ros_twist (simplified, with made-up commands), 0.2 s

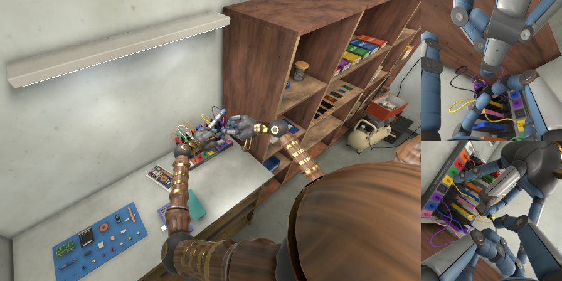R 705 -122 290, 83 36 -43, 51 -16 85, 0, tips 0 33 117, 17 0 179, 0 -8 151, -18 0 178. L 741 -104 248, 25 -92 -30, -97 -25 -2, 10, tips 0 14 161, 129 0 171, 0 -16 161, -128 0 172. Base. Camera 138 368 1020, 55 -38 -74, -59 -81 -3

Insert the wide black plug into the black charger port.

right_twist: {linear: {x: 0.070, y: 0.034, z: -0.039}, angular: {x: -0.02, y: -0.02, z: -0.01}}
right_gripper: {position: 0.000}
right_thumb: {thumb_x: 0.000, thumb_y: 0.000, thumb_z: 0.000}
right_index: {index_x: 0.000, index_y: 0.000, index_z: 0.000}
right_middle: {middle_x: 0.000, middle_y: 0.000, middle_z: 0.000}
right_ring: {ring_x: 0.000, ring_y: 0.000, ring_z: 0.000}
left_twist: {linear: {x: 0.002, y: 0.001, z: -0.001}, angular: {x: 0.00, y: 0.00, z: 0.00}}
left_gripper: {position: 0.000}
left_thumb: {thumb_x: 0.000, thumb_y: 0.000, thumb_z: 0.000}
left_index: {index_x: 0.000, index_y: 0.000, index_z: 0.000}
left_middle: {middle_x: 0.000, middle_y: 0.000, middle_z: 0.000}
left_ring: {ring_x: 0.000, ring_y: 0.000, ring_z: 0.000}
cmd_vel: {linear: {x: 0.000, y: 0.000}, angular: {z: 0.00}}
